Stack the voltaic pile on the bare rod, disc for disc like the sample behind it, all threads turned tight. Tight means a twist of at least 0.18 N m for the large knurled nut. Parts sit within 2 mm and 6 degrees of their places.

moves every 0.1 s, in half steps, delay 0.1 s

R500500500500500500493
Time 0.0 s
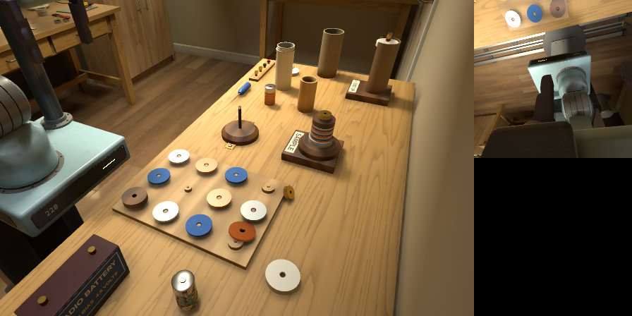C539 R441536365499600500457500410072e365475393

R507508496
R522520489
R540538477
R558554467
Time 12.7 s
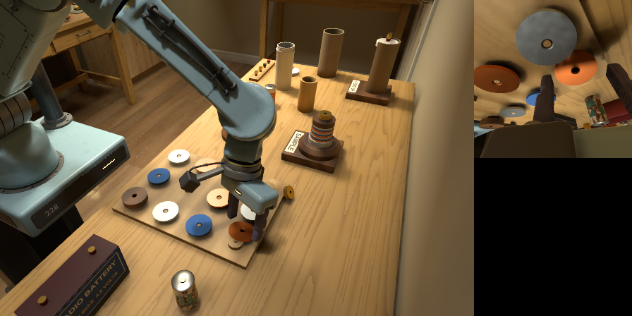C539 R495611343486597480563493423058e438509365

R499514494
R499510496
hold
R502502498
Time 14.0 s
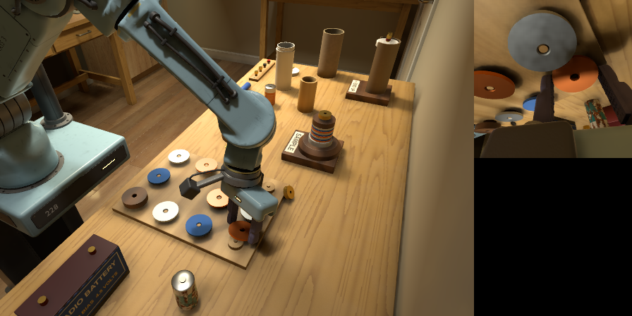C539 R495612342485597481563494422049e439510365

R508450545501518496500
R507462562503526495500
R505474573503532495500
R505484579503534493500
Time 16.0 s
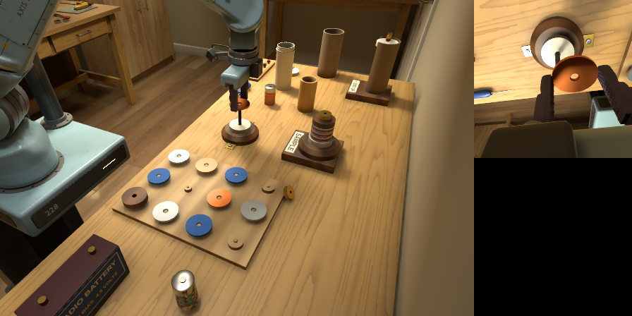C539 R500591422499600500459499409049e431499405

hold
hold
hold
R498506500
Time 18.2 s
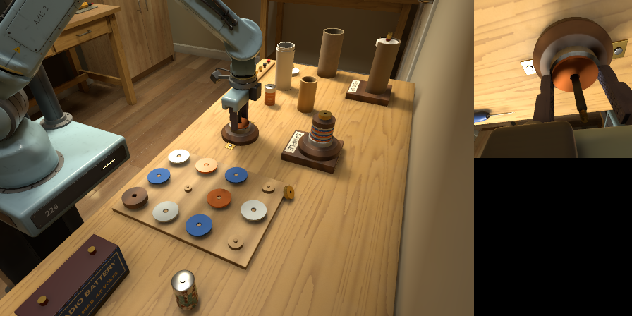C539 R500608426500600500456500410050e438506408

hold
R500494502
R503482503
R503458503
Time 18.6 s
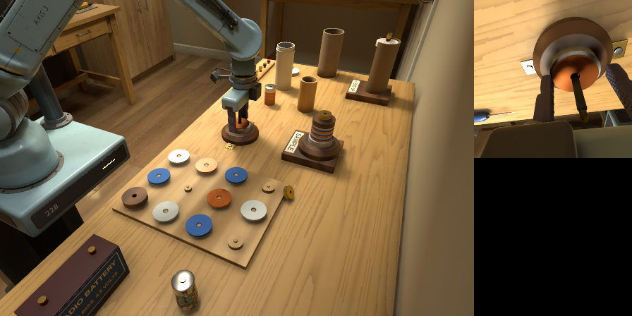C539 R500608426500600500456500410058e438506408

R500430498
R497424476
R495442440
R498476413
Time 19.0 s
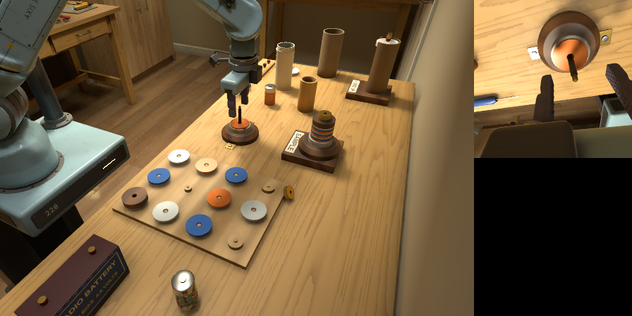C539 R500595424500600500456500410058e433500406

R496506403
R495528401
R495538401
R494546405e513510446
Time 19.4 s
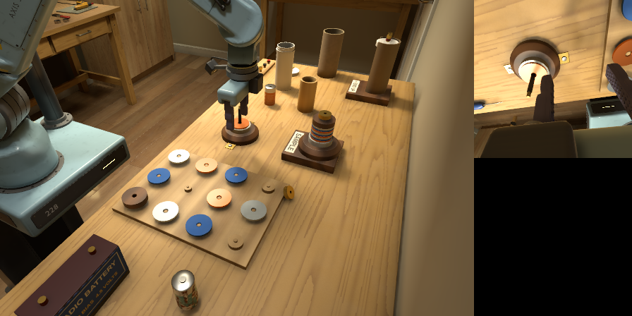C539 R500595404500600500456500410058e431498397

R495550409
R495546421
R496536444500500498500
R497522468
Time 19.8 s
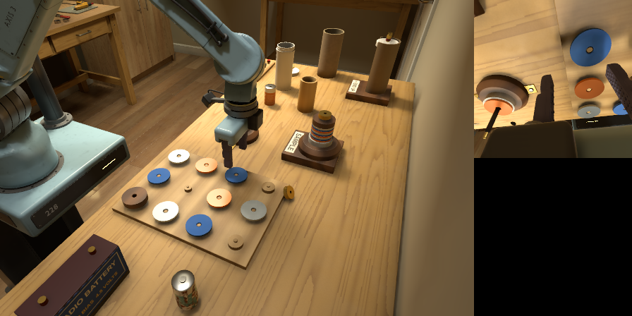C539 R499605385499600500456500410058e435501386

hold
hold
hold
hold
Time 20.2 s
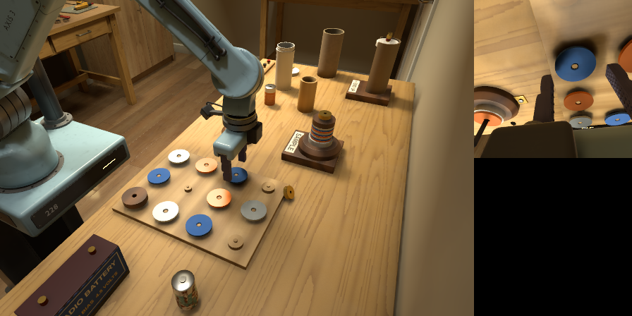C539 R498608381500600500456500410058e436502383

R502508500
R502518498
R500522498
R498518498
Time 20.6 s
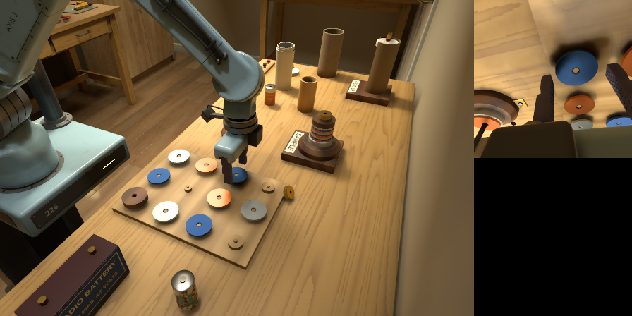C539 R499610380500600500456500410058e437503383

R500512498
R499506496
hold
R500500500
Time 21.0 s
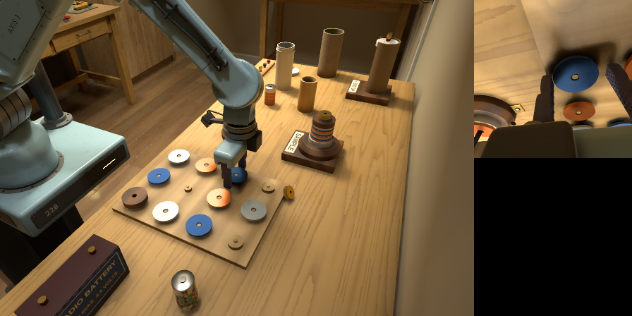C539 R498612380500600500456500410058e438504383

R500500502500500500487
R500500500
hold
R500500498500500500492
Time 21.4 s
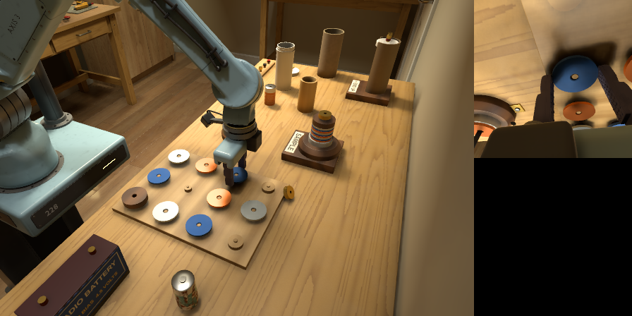C539 R498612380500600500456500410049e438504383

R500500500
hold
hold
hold
R500480500
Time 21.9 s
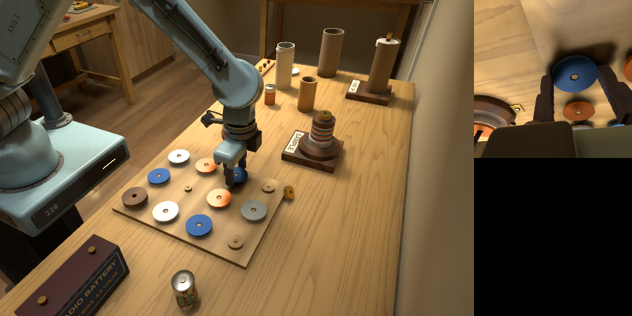C539 R498612380500600500456500410049e438504383

R499458506
R500440529
R503434554
R505440579
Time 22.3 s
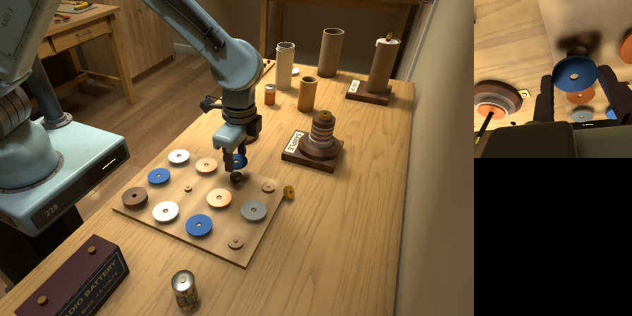C539 R498603384500600500456500410049e434501385

R506452595
R506466603
R506474603
R506484603
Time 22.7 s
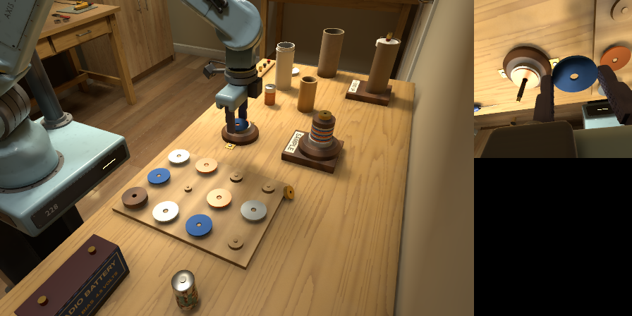C539 R500593404500600500456500410049e430497395

R505492601
R505500581
R503502554
R502502526
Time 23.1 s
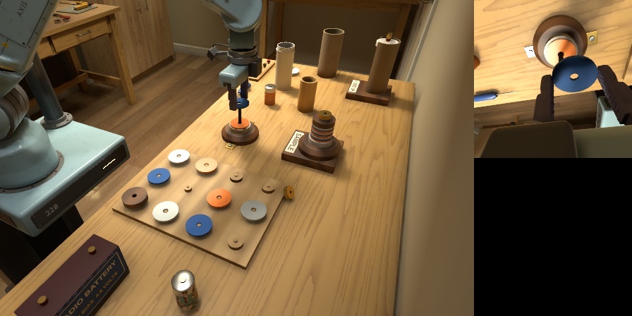C539 R500592423500600500456500410049e431499404

R502500508
R500500500
hold
hold
R500506500
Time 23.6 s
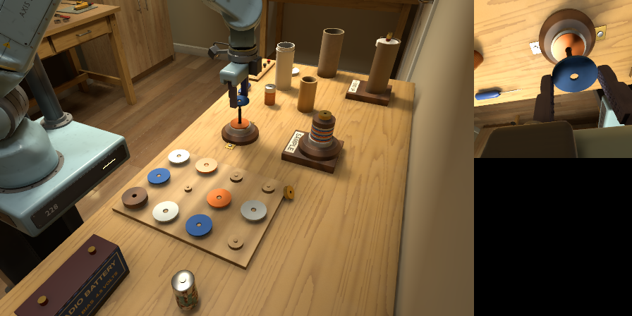C539 R500592426500600500456500410049e431499406

R500512500
R500518500500500502500
R500522500
R500534500
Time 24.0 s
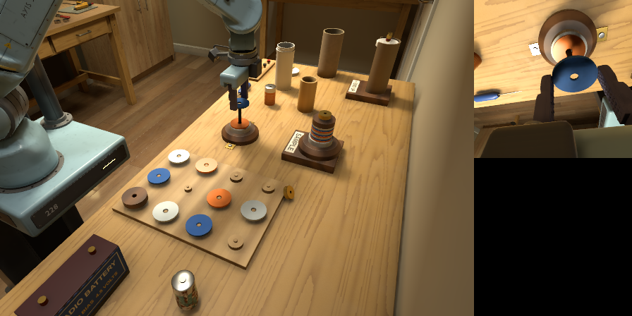C539 R500594426500600500456500410049e432500406

R500544500
R500550500
R500546500
R500532500
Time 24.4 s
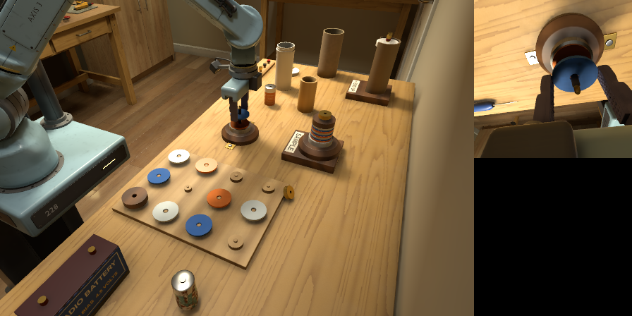C539 R500603426500600500456500410049e436503407

R500514500
R500504500
hold
hold
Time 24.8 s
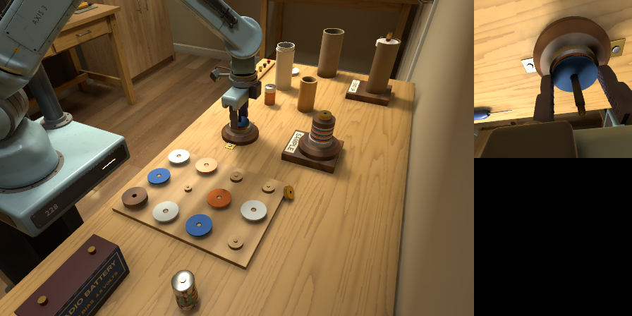C539 R500607426500600500456500410049e438505407

hold
R500500500500500500510
hold
hold
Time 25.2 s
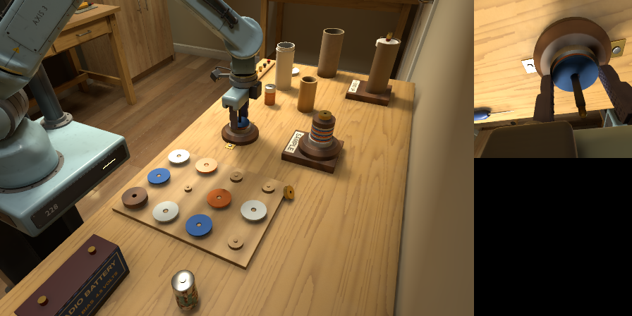C539 R501607426500600500456500410055e438505407

hold
R500494502
R501482504
R500458502
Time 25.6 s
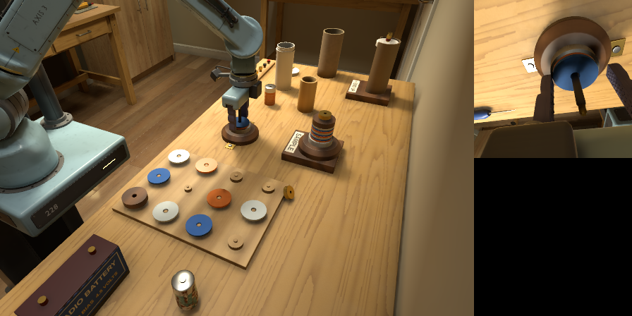C539 R501606426500600500456500410059e438505407

R498432498
R478426484
R449450462
R429482444
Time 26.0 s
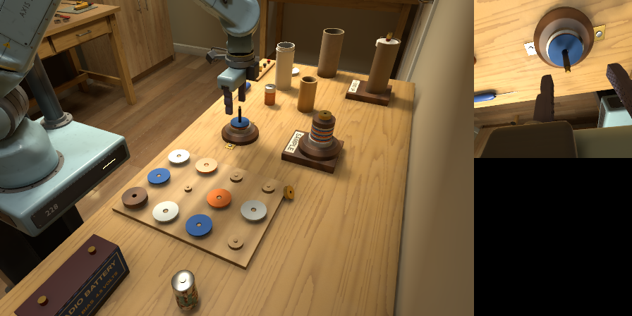C539 R497593424500600500456500410059e432499406

R422510439
R419530437500498500500
R424540441
R426544442
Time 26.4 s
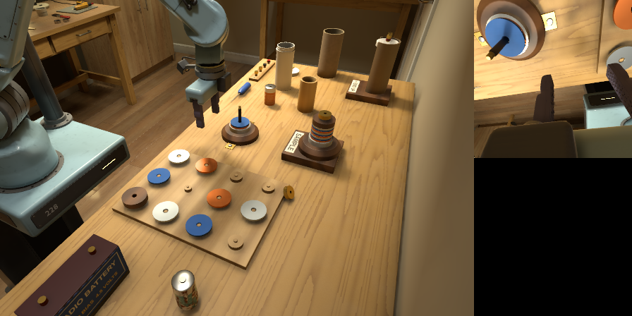C539 R481596410500600500457500410059e421491399

R429548444
R441544451
R456536464
R473522481
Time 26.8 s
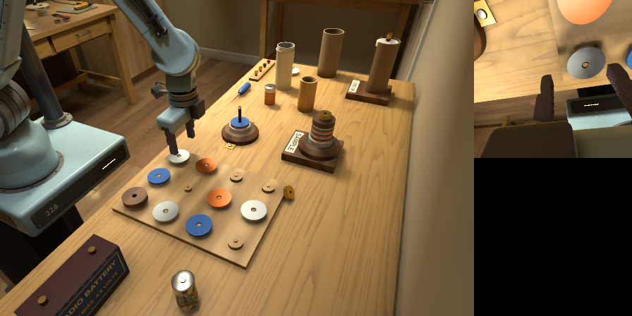C539 R467606399500600501457501410059e418488394

R488510492
hold
hold
hold
R502506502
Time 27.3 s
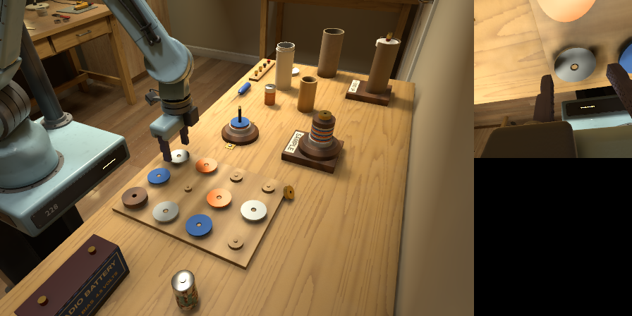C539 R464608397500600501457500410059e418488393

R502514502
R502518500
R500518498
R500512498
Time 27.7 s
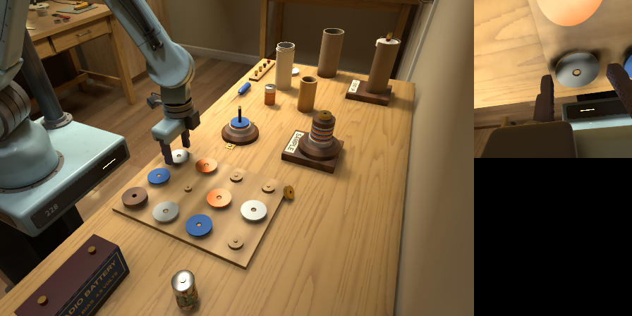C539 R465610398500600500457500410059e420490393

R499506496
hold
hold
R500500500498500500485
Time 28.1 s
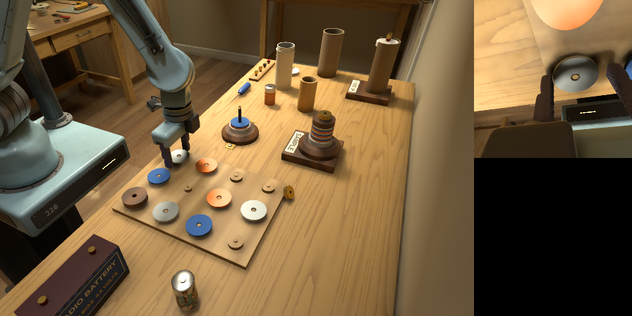C539 R465612397500600500457500410059e421490393

hold
hold
hold
hold
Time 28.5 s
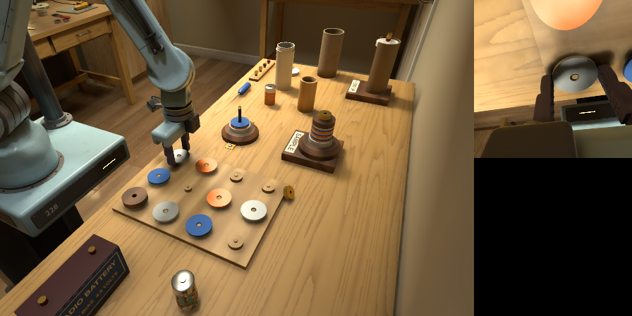C539 R465612397500600500457499410049e421491393

hold
R500500500500500500490
hold
hold
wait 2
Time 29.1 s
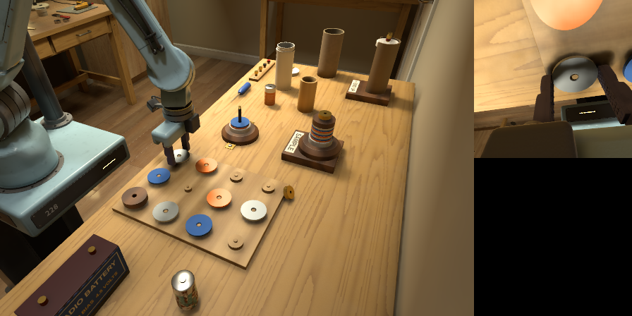C539 R465612397500600500457499410049e421491393

hold
R500482500
R503460503
R522440518
R544434536
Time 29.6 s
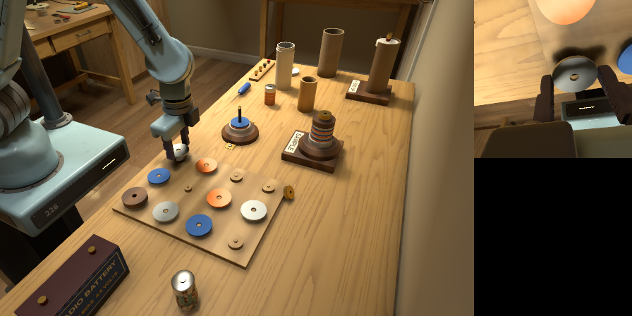C539 R465606397500600500457499410049e418489393

R564440550
R574452558502500500500
R581466563
R583476564
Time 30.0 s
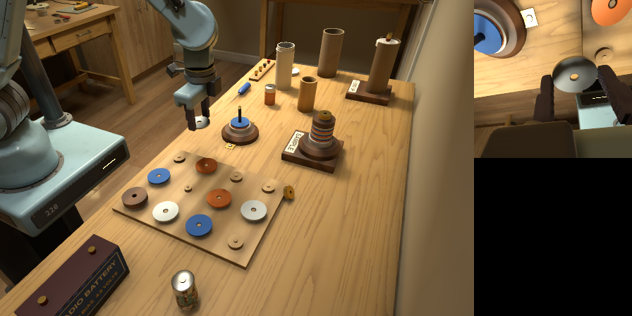C539 R479594409500600500457500410049e417488397

R583484564
R581492563
R561500548
R542502534
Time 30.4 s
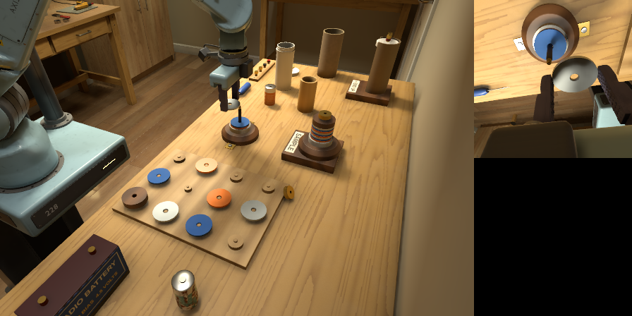C539 R497591422500600500457500410049e428496404

R522502516
hold
R500500500
hold
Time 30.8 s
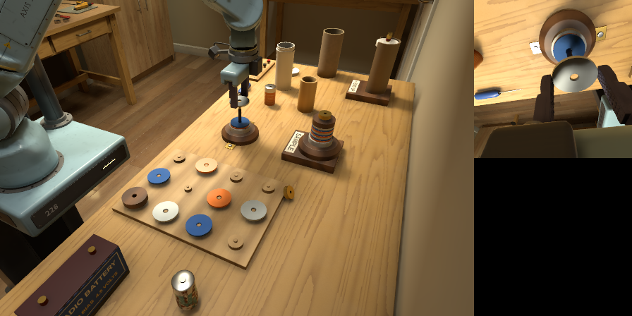C539 R501592426500600500457500410049e432499406

hold
R500504498
R500510498
R500516500
R502520500
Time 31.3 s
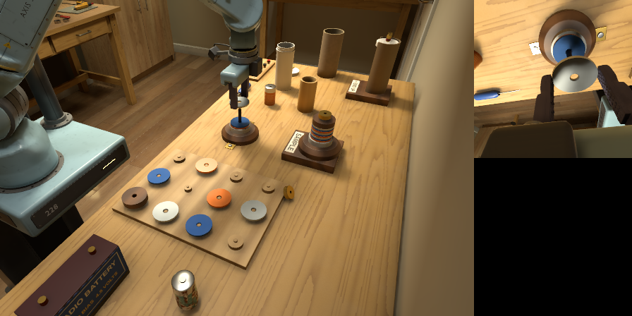C539 R501593425500600500457500410049e432500406

R502530500
R500540500
R500546500
R500542500
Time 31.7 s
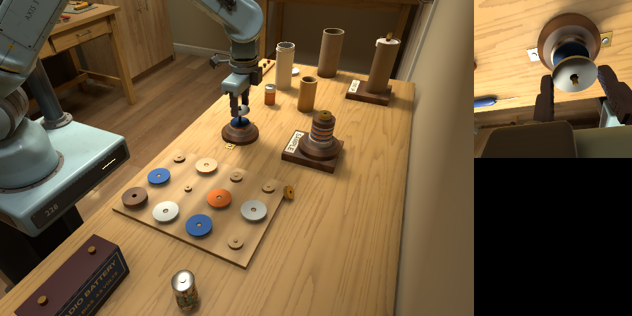C539 R501599425500600500457500410049e435502407

R500528500
R500514500
hold
hold
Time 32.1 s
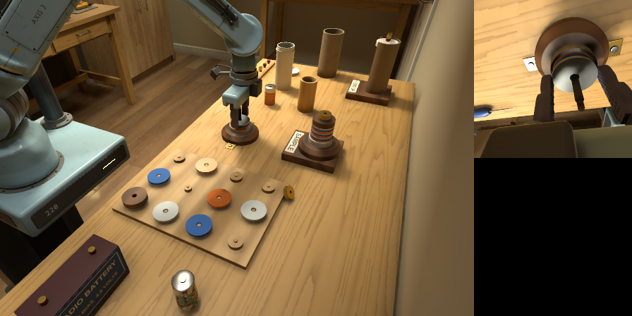C539 R501606425500600500457500410049e437505407

hold
R500500500500502500510
hold
R500500500500500500500
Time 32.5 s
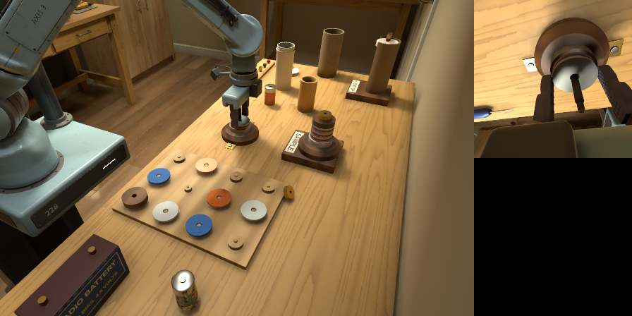C539 R501606425500600500456500410052e437505407

hold
R500494502
R501484504
R501464504
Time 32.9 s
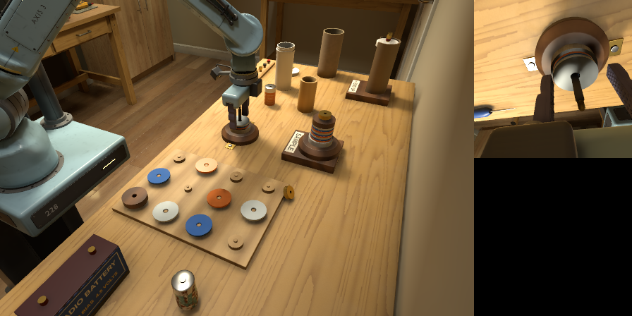C539 R501605426500600500456500410059e437505407

R500440498
R487434478
R473450449
R462480426
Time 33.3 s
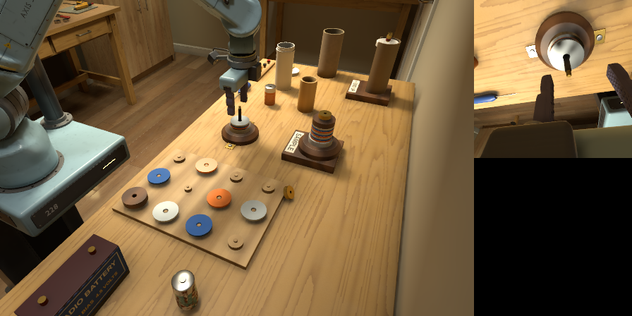C539 R499593423500600500456500410059e432500406

R456508417
R456528419
R459540423
R461548424
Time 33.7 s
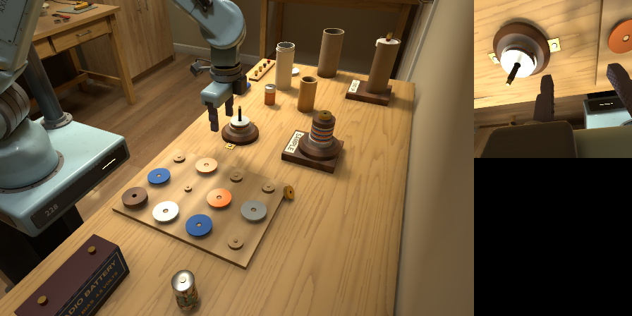C539 R490596405500600500456500410059e426494397

R462550428
R469544439
R476534456
R487520476
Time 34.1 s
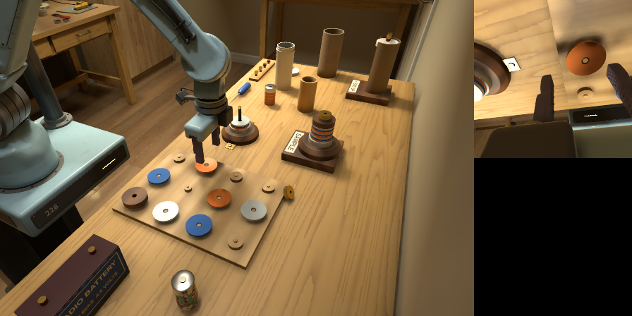C539 R483606391500600501456501410059e426494390

hold
R500500498
hold
R500500500
R500506500
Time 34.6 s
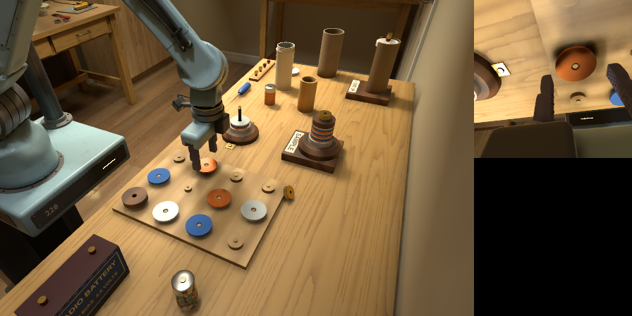C539 R482607389500600500456500410059e427494388

R500514500
R500518498
R500518498
R500514498
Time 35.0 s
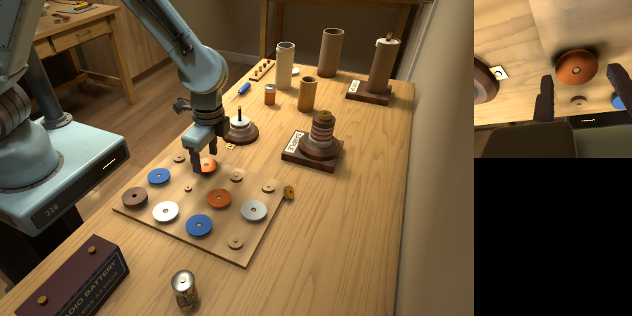C539 R482610389500600500456500410059e428495388

R500510498
hold
R500502498
R500500498500500500485
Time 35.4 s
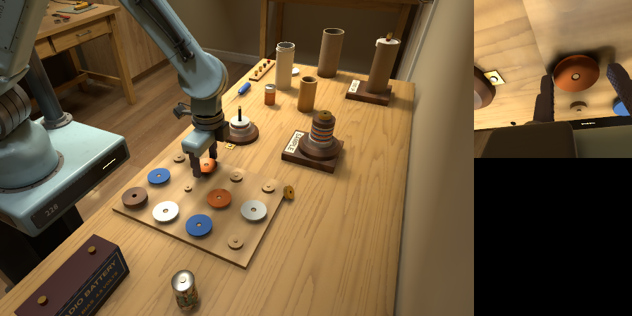C539 R482612389500600500456500410059e430497388

hold
hold
hold
hold
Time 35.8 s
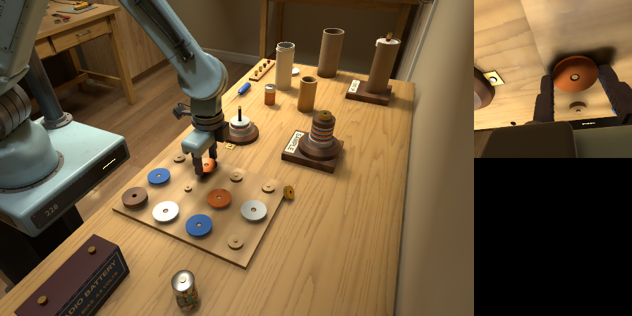C539 R481612388500600500456500410049e430497388

hold
R500482500500500500490
R501462504
R508442521
R521432541
